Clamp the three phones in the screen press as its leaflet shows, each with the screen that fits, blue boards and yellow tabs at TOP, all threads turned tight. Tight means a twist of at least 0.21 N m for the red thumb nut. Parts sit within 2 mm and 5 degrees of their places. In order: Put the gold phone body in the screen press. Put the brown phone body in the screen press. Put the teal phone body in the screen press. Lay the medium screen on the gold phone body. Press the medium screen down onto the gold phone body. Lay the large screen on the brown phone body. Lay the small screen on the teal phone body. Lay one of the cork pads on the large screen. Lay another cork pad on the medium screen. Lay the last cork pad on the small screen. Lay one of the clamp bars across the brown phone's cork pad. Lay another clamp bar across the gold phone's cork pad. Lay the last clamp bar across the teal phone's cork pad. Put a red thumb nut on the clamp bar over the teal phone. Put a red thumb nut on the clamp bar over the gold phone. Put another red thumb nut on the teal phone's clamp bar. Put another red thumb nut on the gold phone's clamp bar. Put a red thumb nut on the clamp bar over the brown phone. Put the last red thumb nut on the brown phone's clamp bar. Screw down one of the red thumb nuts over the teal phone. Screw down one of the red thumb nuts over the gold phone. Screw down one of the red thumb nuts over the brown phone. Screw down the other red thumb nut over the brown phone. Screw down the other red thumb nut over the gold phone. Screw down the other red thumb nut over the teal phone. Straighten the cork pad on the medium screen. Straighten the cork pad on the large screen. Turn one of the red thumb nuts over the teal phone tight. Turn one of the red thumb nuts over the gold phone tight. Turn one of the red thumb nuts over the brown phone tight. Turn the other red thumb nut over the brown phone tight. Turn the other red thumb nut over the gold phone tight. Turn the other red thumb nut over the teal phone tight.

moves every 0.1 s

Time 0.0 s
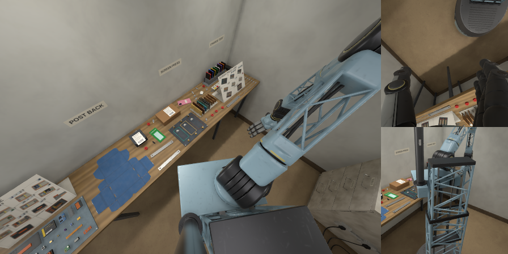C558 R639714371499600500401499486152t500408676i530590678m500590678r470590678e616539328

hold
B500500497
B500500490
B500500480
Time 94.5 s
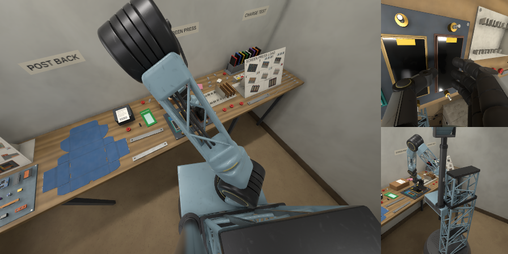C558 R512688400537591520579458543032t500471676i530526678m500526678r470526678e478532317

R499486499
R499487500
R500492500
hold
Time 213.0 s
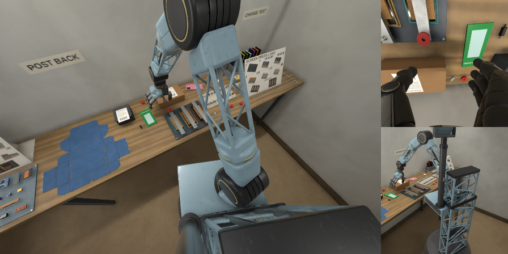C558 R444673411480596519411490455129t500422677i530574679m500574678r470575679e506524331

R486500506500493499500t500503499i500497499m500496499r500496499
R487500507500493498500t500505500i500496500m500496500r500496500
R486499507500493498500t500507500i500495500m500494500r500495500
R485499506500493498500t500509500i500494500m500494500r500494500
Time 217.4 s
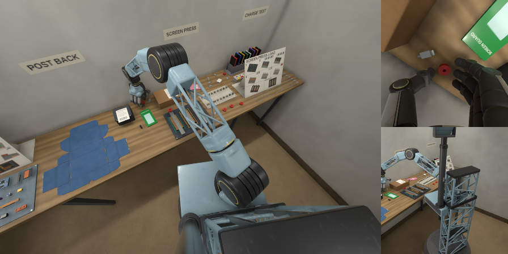C558 R402695432491599504464500407042t500466676i530532678m500532678r470532678e481568358

R501509499
hold
R501503500500499500500
Rt500503500i500499501m500498500r500498500
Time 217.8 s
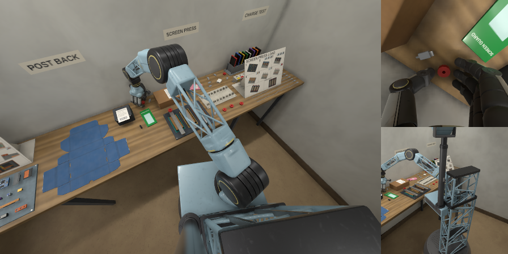C558 R402696432491599503464500407042t500466676i530531677m500532678r470532678e480569359

R501503500500500500500t500506500i500495501m500494500r500494500
Rt500509500i500492501m500491500r500491500
Rt500501500i500498500m500499500r500499500
Rt500503499i500497500m500499500r500499500
R502503502t500506498i500496499m500498499r500498499
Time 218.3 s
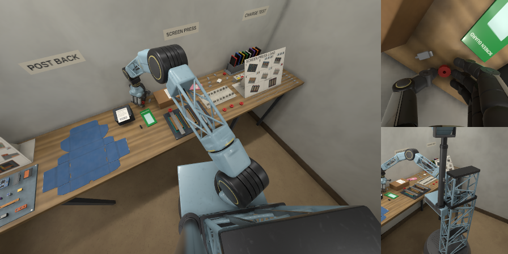C558 R402696431491600503464499407032t500471676i530529678m500527678r470526678e480569359

Rt500507498i500495499m500496499r500496499
hold
R500502500i500497500
Rm500496499
Rm500495499
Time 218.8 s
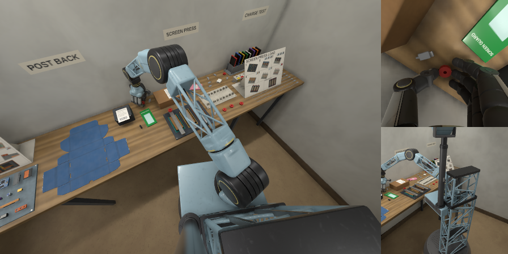C558 R402696432491600503464500407028t500475675i530525677m500526678r470523677e480569359

Rt500504499
hold
R501498500
R501486500
R501470500501501500500i500498500
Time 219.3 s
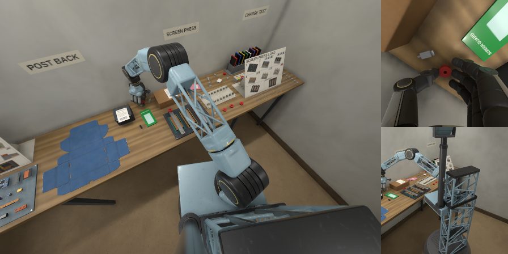C558 R402692432491600504464500407028t500475675i530525677m500526678r470523677e481568358

R501454499500502500500r500499500
R507449498500503500500e510470486
R524456496500506500500e517463484
R540468492500508500500e525460484
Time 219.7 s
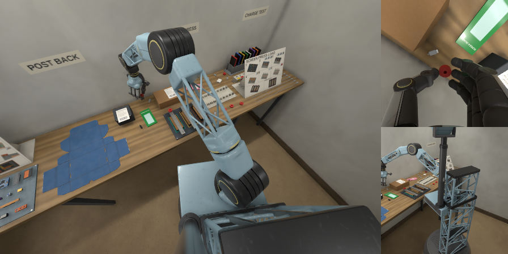C558 R409673430491599505457501410028t500475675i530523677m500526678r470522677e486554353

R551484490499509500500e529462486
R556496489499509500500e529467487
R557501489500509500500
R558500488500510500500
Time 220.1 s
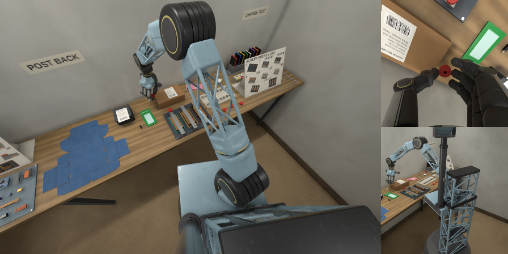C558 R433671425491599507445500416028t500475675i530523677m500526678r470522677e499539346

R558499488499510499500
R558500489499509499500m500494499
R557500489499509500500
R557499489499510500500
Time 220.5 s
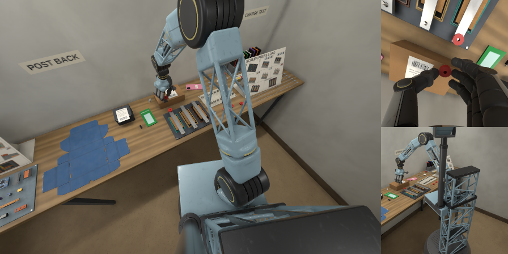C558 R458670420491599507434500425027t500475675i530523677m500526678r470522677e511528341

R557499489499510499500e521482486
R555504489500509499500e518485488
R550512489500508499500e516491494
R541520492499507499500e511499502
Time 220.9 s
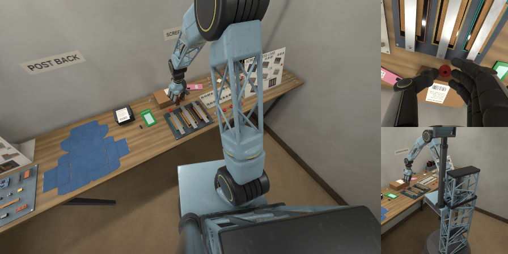C558 R481674416493599508424500435027t500475675i530523677m500526678r470522677e520522336

R524528496499504500500e503507511
R510527498500502500500e497510513
R503516499
hold
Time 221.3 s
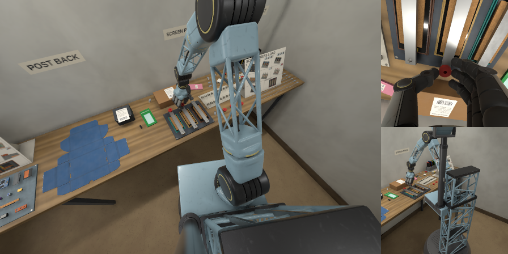C558 R486683414493599508422500437027t500475675i530523677m500526678r470522677e521525340

R500499500
hold
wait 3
R498503502
R496507503
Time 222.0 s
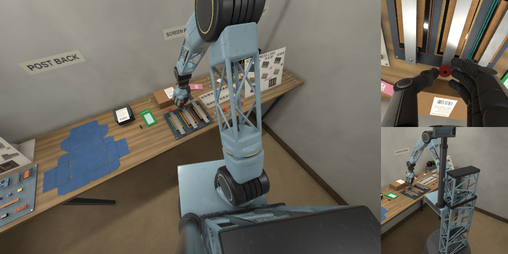C558 R485683415493599508422500437027t500475675i530523677m500526678r470522677e520525341

R497508502
R499506500500502500500
R500503500500510500500t500503500m500494498
R499501500500520500500t500503500m500494498
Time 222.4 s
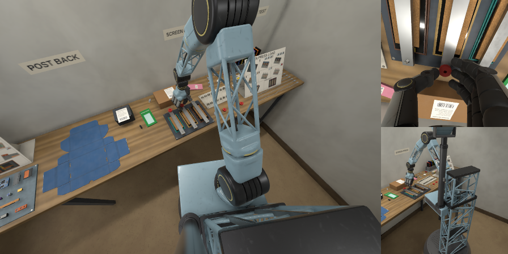C558 R484686416494599509418500442026t500476674i530523677m500526678r470522677e518527342

R499500499500532500500i500499500m500493498r500499500
R500501498500541500500
R499501498500545500500t500504499m500495499
R499501498500546500500e462506485
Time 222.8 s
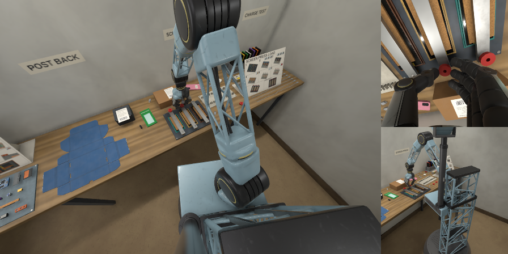C558 R485686416498599510401500486025t500476675i530522677m500524678r470521677e507527337

R498501498500547500500
R497501499500547500500
R497501499500548500500
R497501499500549500500
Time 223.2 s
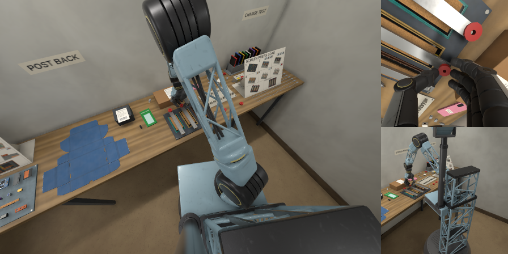C558 R485686415506599508421500562025t500475675i530522677m500523678r470521677e492531332

R496501499500549500500
R496501500500542500500t500503499m500498499e470515492
R496501500500523500500t500501500m500499500e481510495
R497501500500507500500t500499500i500501500m500501500r500501500e493504499
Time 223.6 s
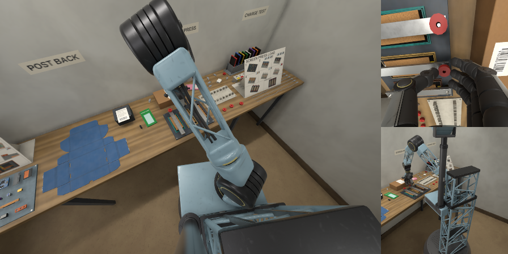C558 R485686415510599503467500594026t500474675i530522677m500524678r470521677e482536329

R499501500
Rt500499500i500502500m500502500r500502500
R500501500t500499500i500502500m500502500r500502500
R501500501t500496500i500504500m500504500r500504500
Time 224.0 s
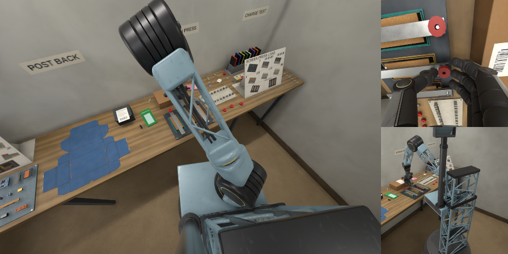C558 R484686415510599503468500595029t500473676i530524677m500525678r470523677e481537329

hold
Rt500497499
Rt500499500r500503500
Rt500499500i500502501m500501500r500503501
Rr500503501
Ri500502501
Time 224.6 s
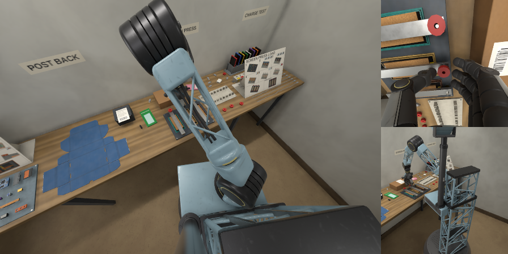C558 R484686415510599503468500595036t500469675i530528678m500529678r470528678e481537329

R499500499m500501500
hold
hold
hold
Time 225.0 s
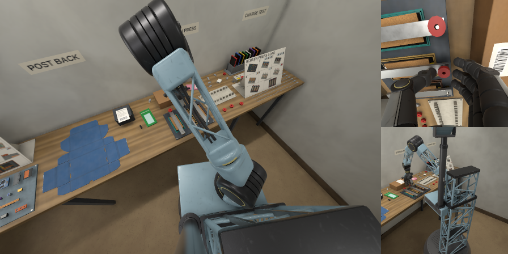C558 R484686415510599503468500595037t500469675i530529678m500529678r470529678e481537329

R502488500
R507477500t500499500i500501500r500501500
R525481499
R543492499499500501500
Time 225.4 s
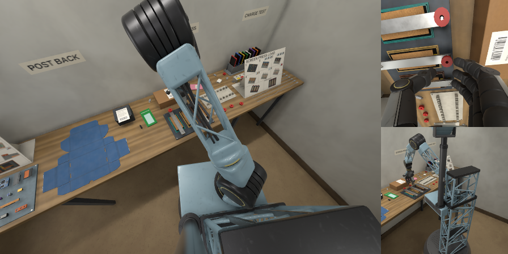C558 R491679415510599503467500595038t500469675i530530678m500530678r470529678e485532327

R553498499499500502500
R554499499499500502500t500499500i500501500m500501500r500501500
R553500498499500502500
R553500499t500499500i500501500r500501500e527493510
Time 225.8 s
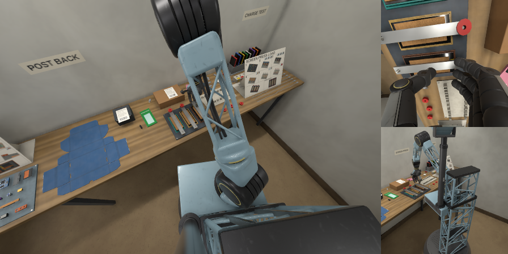C558 R514679414507600502467500595039t500468675i530530678m500530678r470530678e499527331

R554500499499500502500m500501500e526495510
R553500498
R554499499499501501500
R554499498499501501500t500499500i500501500m500501500r500501500
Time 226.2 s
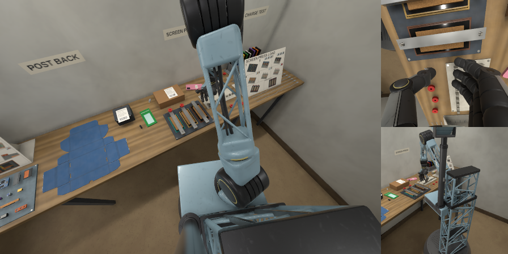C558 R538679414504600501468501595040t500467675i530531678m500531678r470531678e512525336

R554500498500500502500
R553500498500500502500
R552501498
R549504499499500501500t500499500i500501500r500501500e524504513
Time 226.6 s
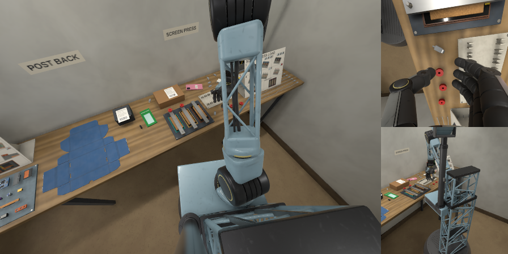C558 R561679413501600500468500595041t500467675i530531678m500532678r470531678e526524340

R538511500
R525516500500500501500
R511512499
hold
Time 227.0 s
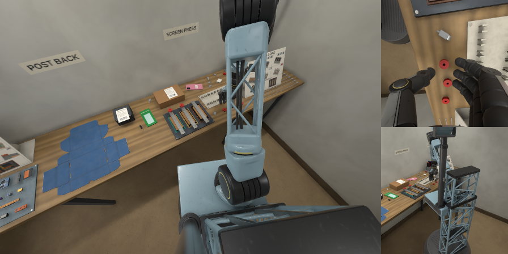C558 R570684412500600500468500595042t500466675i530532678m500532678r470532678e533527346

R500500500
R500500500
hold
hold
hold
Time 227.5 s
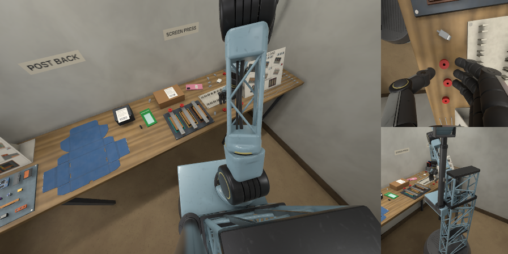C558 R570684412500600500468500595042t500466675i530532678m500532678r470532678e533527346

hold
R500509499
R500519499
R500522500
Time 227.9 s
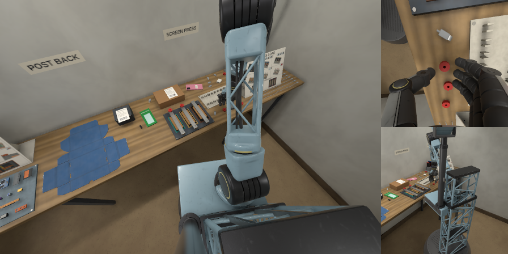C558 R570690412500600500468500595042t500466675i530532678m500532678r470532678e533529348

R499519500
R499516500500500500500
R500515500
R501508500
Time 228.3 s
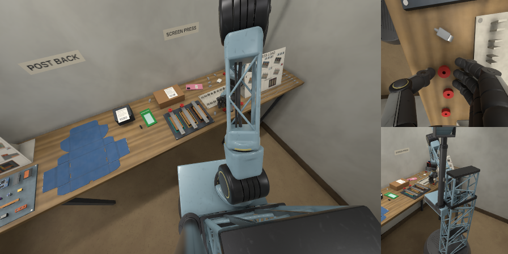C558 R570697412500600499468501595042t500466675i530532678m500532678r470532678e534533353

hold
hold
Rt500501500i500498500m500499500r500498500
Rt500504500i500495500m500495500r500495500
R500500500t500508500i500491500m500492500r500491500
